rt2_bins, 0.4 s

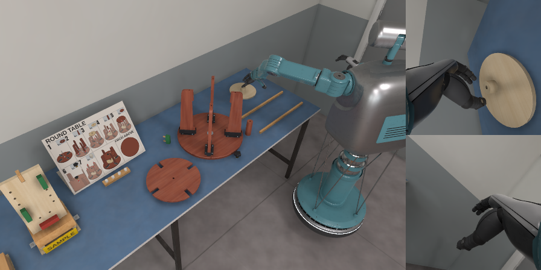R 619 -201 138, 63 23 -74, 73 17 67, 84, tips 15 -3 124, 21 96 126, 4 96 125. L 647 471 68, 31 53 -79, -87 50 0, 51, tips 15 -14 125, 21 -80 125, 4 -80 125. Base. Camera -942 1115 1216, 70 -16 -70, -21 -98 2

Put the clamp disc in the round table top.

0 128 128 128 128 128 128 32 128 128 128 128 128 128 128 128 128 128 128 126 127 128 129 117 128 128 128 128 128 128 128 128 128 128 128 128
